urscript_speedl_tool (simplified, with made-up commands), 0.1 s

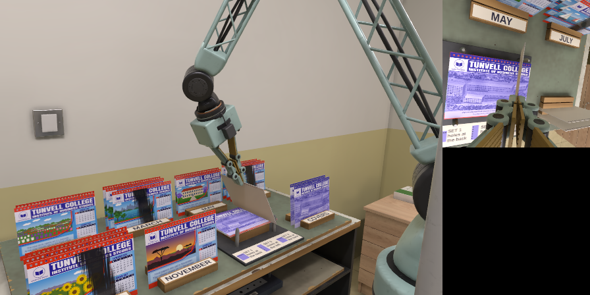R 62 298 994, 37 88 29, 69 -47 55, 0. Camera 498, 0 20 98, 100 -2 0

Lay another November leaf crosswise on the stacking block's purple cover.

speedl(in_tool([0.000, -0.001, 0.000, 0.00, 0.00, 0.00]), a=5)
rq_move(226)
